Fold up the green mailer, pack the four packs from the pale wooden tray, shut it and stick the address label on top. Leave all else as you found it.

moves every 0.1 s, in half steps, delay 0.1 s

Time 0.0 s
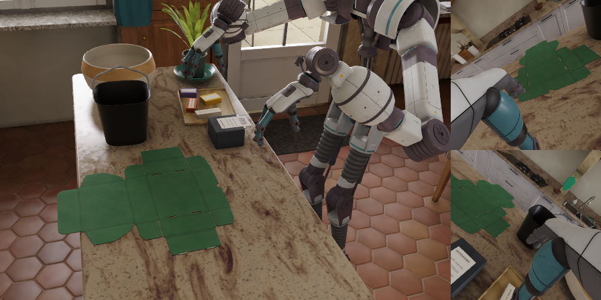C533 R487677655500600499413500450119t521486652i530630654m506630655e512676771 L546683555500600501587499550119t521513652i530370654m506370654e665689561

hold
B500501500
B501503499
B502505499
B504508498
B505511498
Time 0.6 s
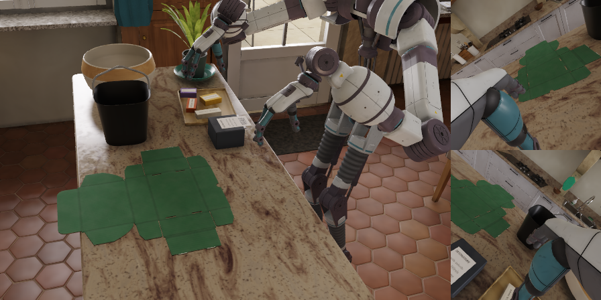C533 R487677654500600499413499450119t521486652i530630654m506630655e512676770 L546683554500600501587499549119t521513652i530370654m506370654e665689560

B506514497
B507516496
B508519495
B509521495
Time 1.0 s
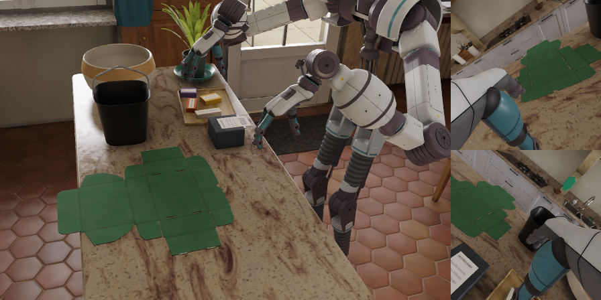C533 R487677649500600499413500451119t521486652i530630654m506630655e514676764 L545683548500600501587499549119t521513652i530370654m506370654e664689552

B510524494
B511526494
B513528493
B514530493
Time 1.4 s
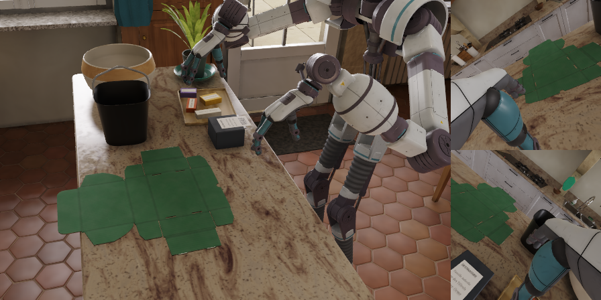C533 R487677642500600499412499453119t521486652i530630654m506630655e515676757 L544683541500600501588499547119t521513652i530370654m506370654e663689544

B514532492
B514533492
B515535492
B516537491
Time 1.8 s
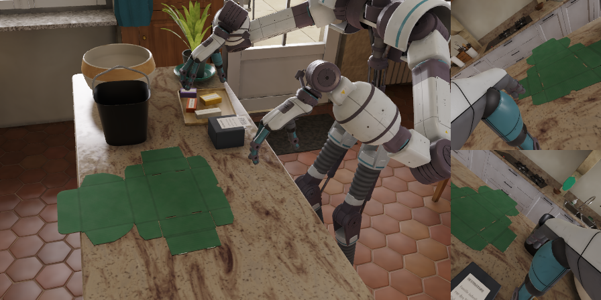C533 R487677631500600499411500455119t521486652i530630654m506630655e518676746 L542683529500600501589499545119t521513652i530370654m506370654e661690529

B517538491
B517539491
B517540491
B518540490
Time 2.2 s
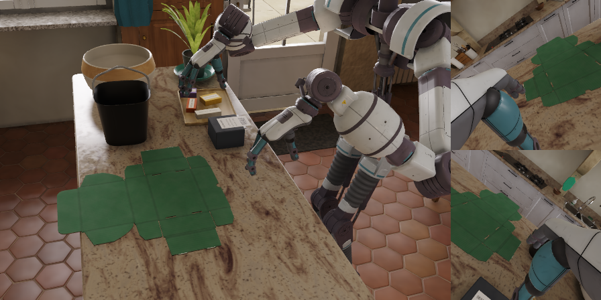C533 R487677618500600499410500457119t521486652i530630654m506630655e521676732 L539683514500600501590499543119t521513652i530370654m506370654e658689512

B518541490
B518542490
B518542490
B519541490
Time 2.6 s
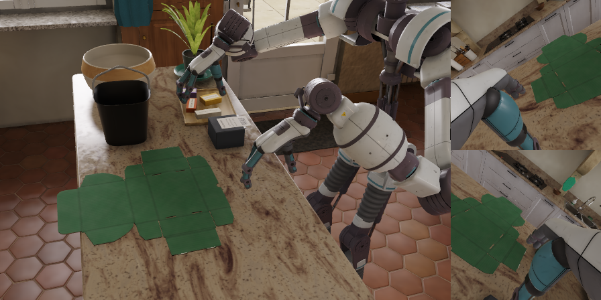C533 R486677604500600499409500459119t521486652i530630654m506630655e523676717 L535683499500600501591499540119t521513652i530370654m506370654e654689493

B519541490
B518541490
B518541490
B517540490
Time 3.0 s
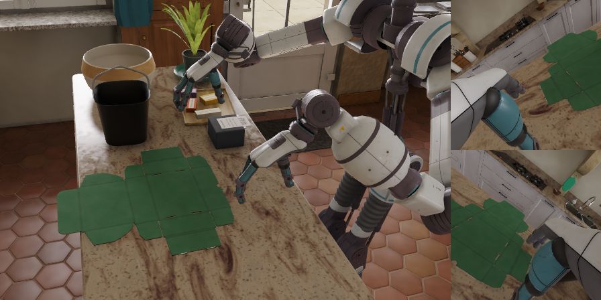C533 R485677590500600499407500462119t521486652i530630654m506630655e525676702 L531683483500600501593499538119t521513652i530370654m506370654e650689474

B517539491
B517538491
B516537491
B515535491
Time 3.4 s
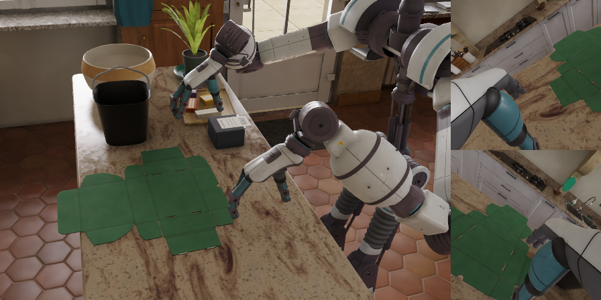C533 R484677577500600500406499465119t521486652i530630654m506630655e527676688 L527683469500600501594499535119t521513652i530370654m506370654e645689456

B515534492
B514532493
B513530493
B512528493
